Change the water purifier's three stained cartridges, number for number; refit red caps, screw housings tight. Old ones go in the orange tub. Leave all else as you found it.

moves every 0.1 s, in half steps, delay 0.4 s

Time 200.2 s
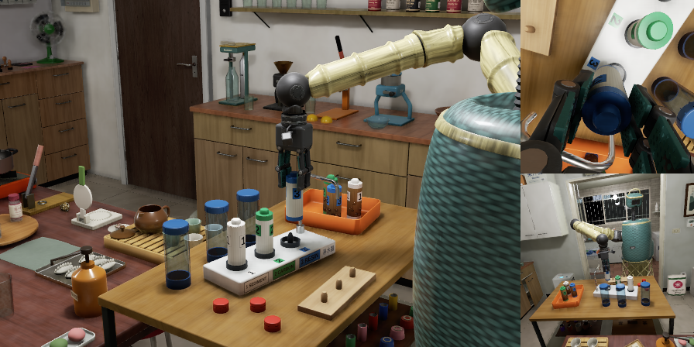C516 R519620651500600499416501555041e635534661

hold
hold
R498508498
R499516496
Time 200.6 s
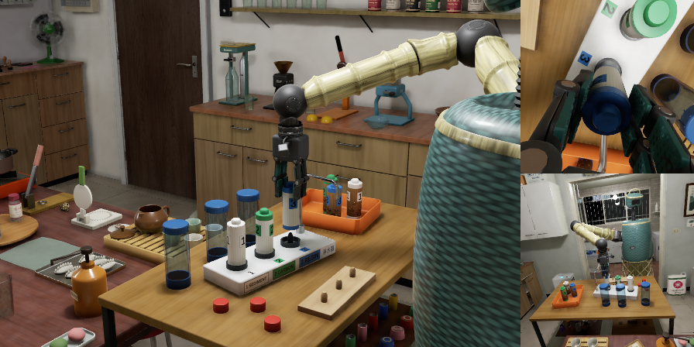C516 R517627653500600500416500555041e633537662

R501520496
R500520498
R500520500
R500520500
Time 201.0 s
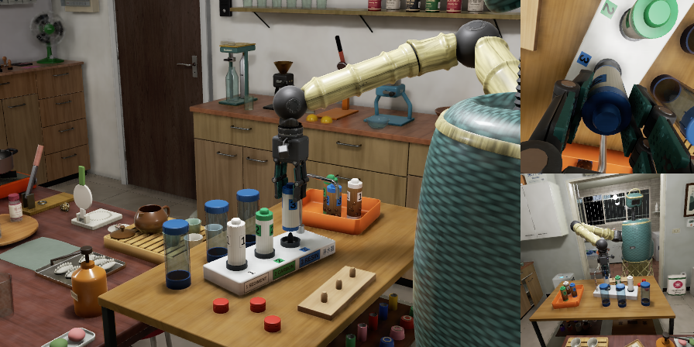C516 R517629653500600500416500555041e633537662

R500520498
R501526496
R500530498
R500530498
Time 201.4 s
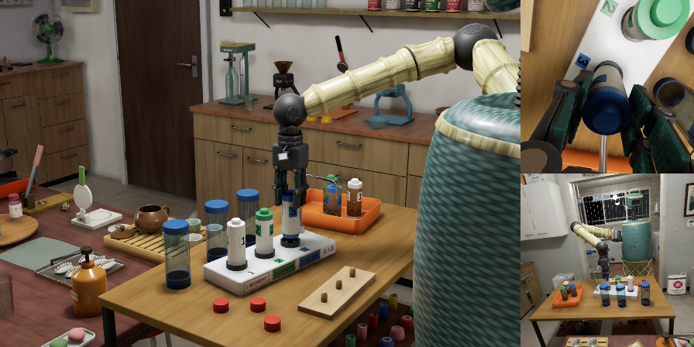C516 R517633653500600500416500555041e632539663

R500530498
R500530498
R500530498
R501528496
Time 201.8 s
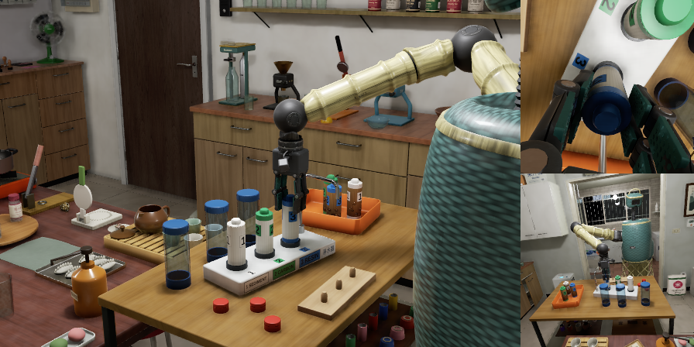C516 R517637653500600501416499555041e631540663

hold
hold
R501518496
R501510496
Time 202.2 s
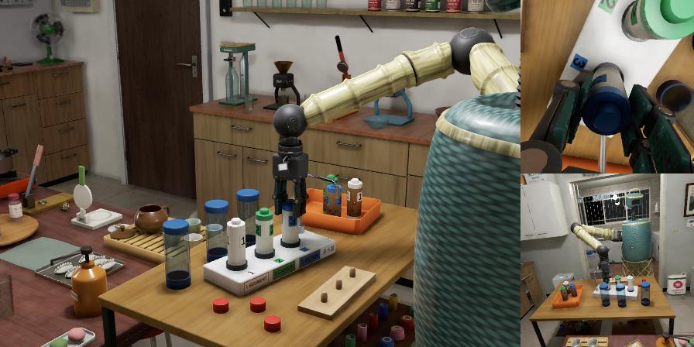C516 R517639653500600501416499555041e630542663

R501502496
R501498496
R501496496
hold
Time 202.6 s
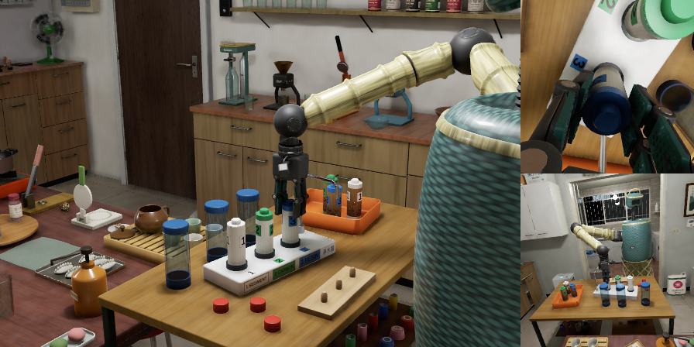C516 R517639653499600501416499555041e630542663

hold
R500498498500500500500
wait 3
R500498498500500500520
hold
hold
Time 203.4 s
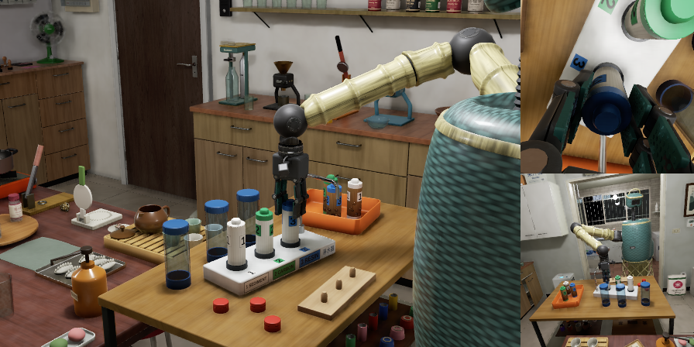C516 R517639653499600501416499555041e630541663

hold
R500492500
R500470498498500498500
R500444498
R498420498
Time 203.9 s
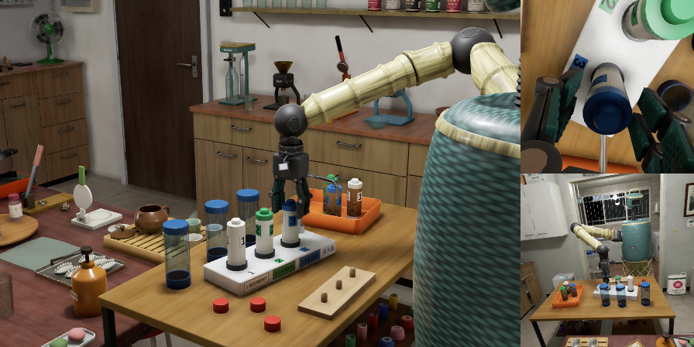C516 R517639653499600501416499555061e631541663

R496412491500500500492
R489428471
R480454447
R468478422
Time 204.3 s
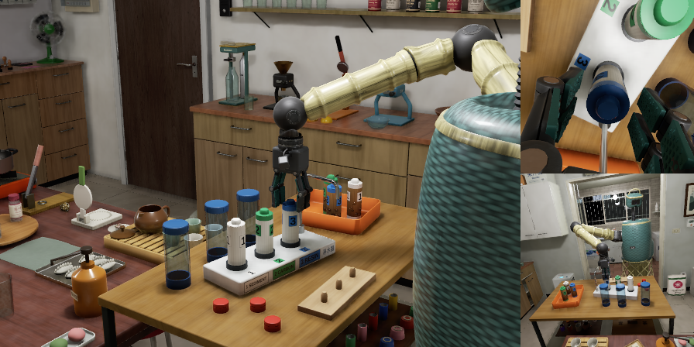C516 R518633653500600500416500555061e632539662

R465500406
R464512401
R464518401
R464522403
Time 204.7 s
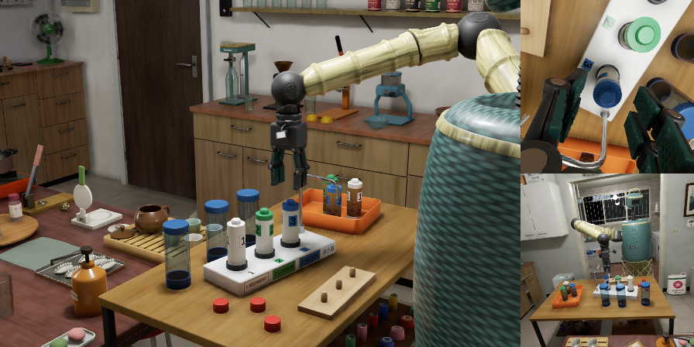C516 R515618647500600500416500555053e631531659

R463526405
R461530409
R460536413
R457544418
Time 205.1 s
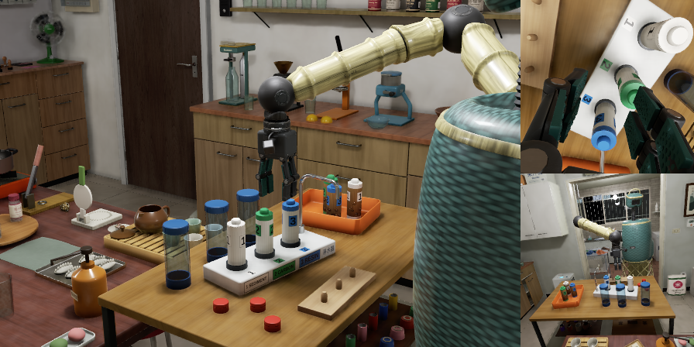C516 R507619626500600500416500555053e619527655

R454554424
R450564433
R449570447
R448578461
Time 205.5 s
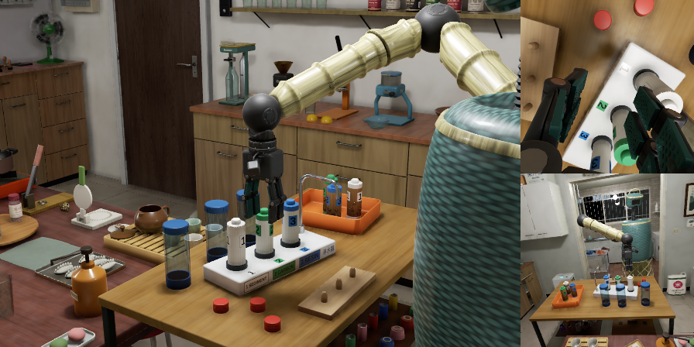C516 R499626606501600500416500555053e602527651

R448582472
R450580474
R457570479
R468552486
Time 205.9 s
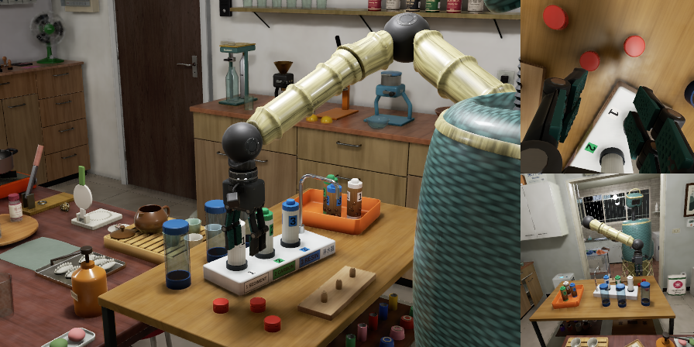C516 R489638593501600500416501555053e583532645

R481530492502500502500
R494512497
hold
hold
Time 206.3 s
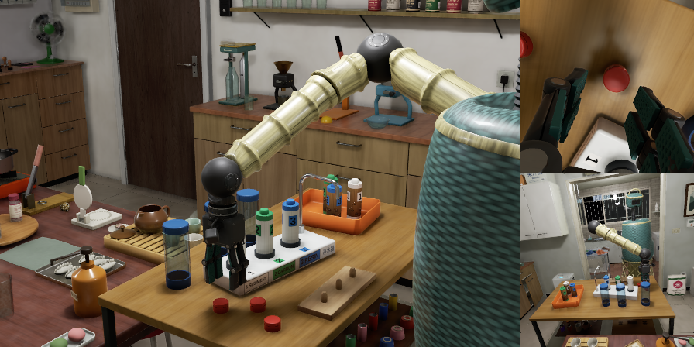C516 R477657585501600500416501555053e568543640

R500500502
hold
hold
hold
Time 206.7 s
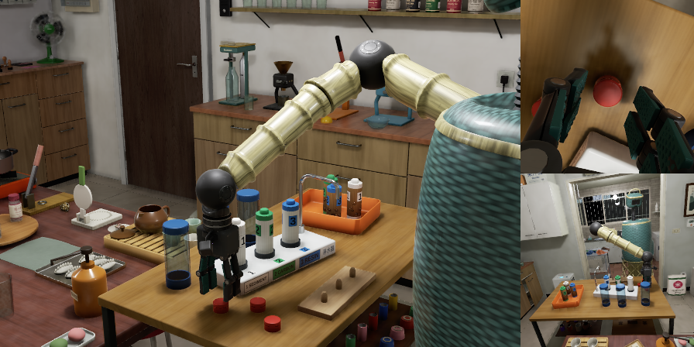C516 R475661584500600500416500555053e565546639

R500500500
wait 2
R500522500
R500540498
R500542498
R500532500
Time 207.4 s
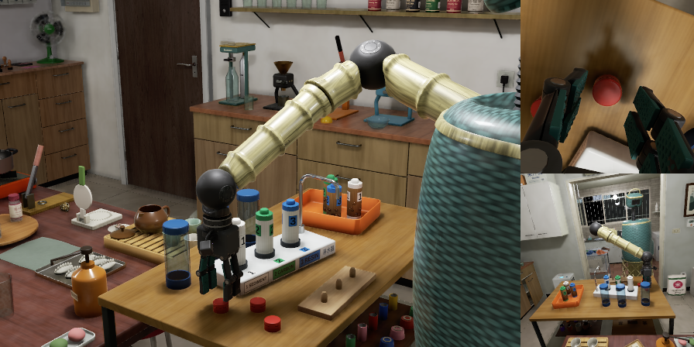C516 R475661584500600500416500555053e565546639

R500516500
hold
hold
R500500498500500500460
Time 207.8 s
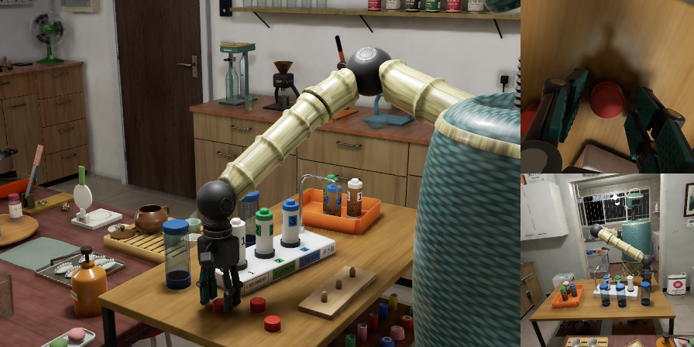C516 R475668584500600500416500555053e564550639

R500500498500500500460
R500500500500500500460
R500500500500500500465
hold
hold
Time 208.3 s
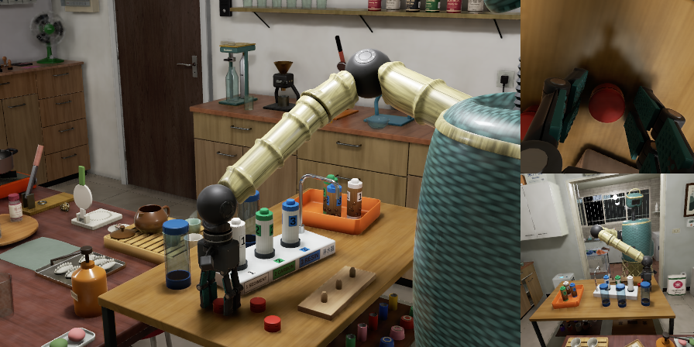C516 R475670584500600500416500555052e563551639

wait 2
R500478500
R500452500
R501424504
R502408509
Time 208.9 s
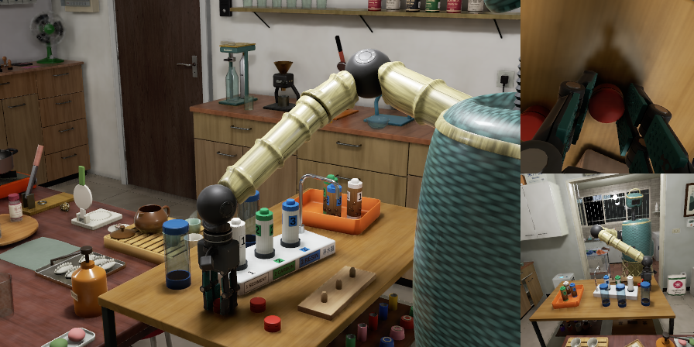C516 R475670584500600500416500555034e563551639

R503400517
R506404524
R509406536
R511412549
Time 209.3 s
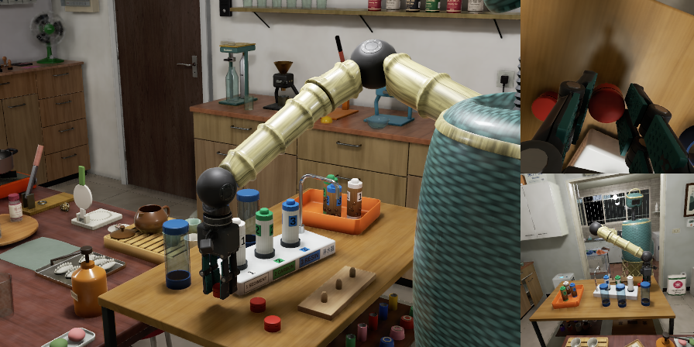C516 R475657585500600500416500555034e566546639

R512422563
R516432574
R519444581
R520454585
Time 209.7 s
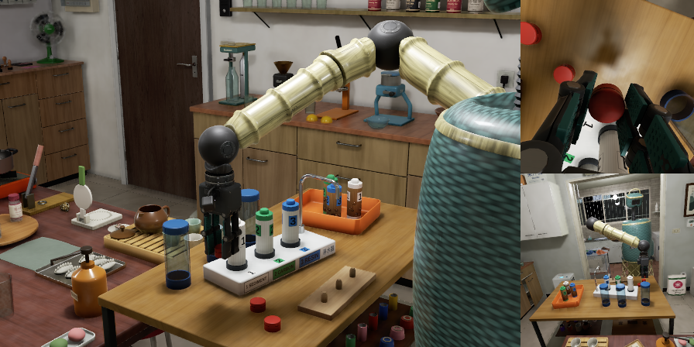C516 R477636591500600500416500555034e575535641

R518480577
R514504564
R507524538
R502530513
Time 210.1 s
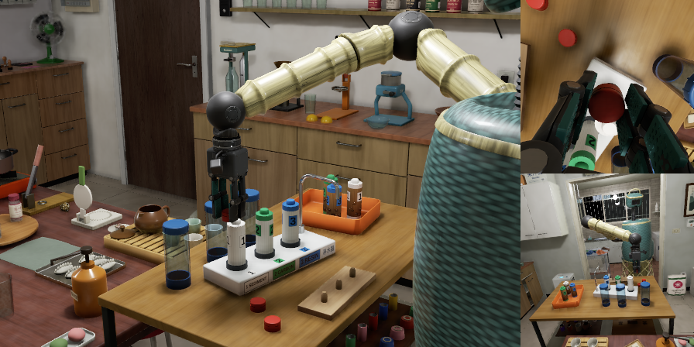C516 R480622608500600500416500555034e588530646

R500520500
hold
hold
hold
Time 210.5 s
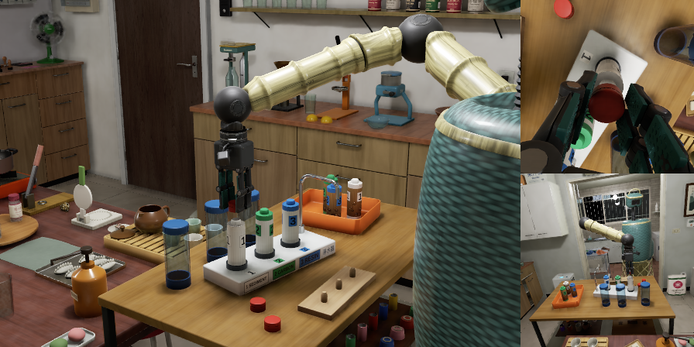C516 R483624620500600500416500555034e595532650

hold
R499508496
R499516494
R499520496
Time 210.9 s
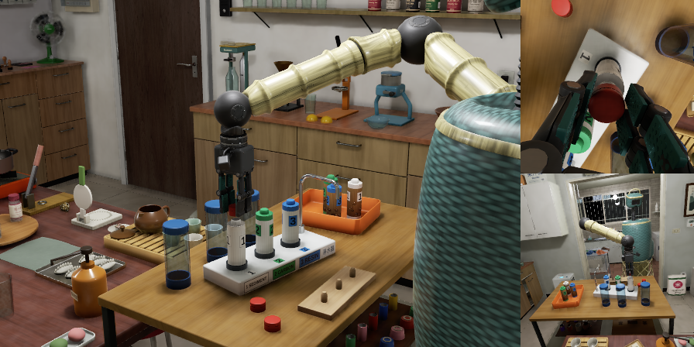C516 R483625620500600500416500555034e594533651

R498520500
R500520500
R500518498
R500520498
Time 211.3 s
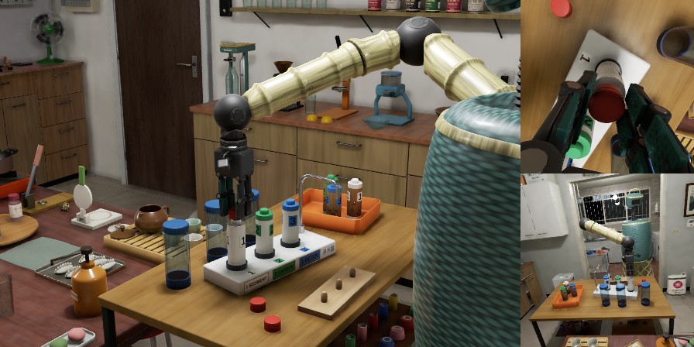C516 R483627619500600500416500555034e594534651

R500520498
R500520498
hold
hold
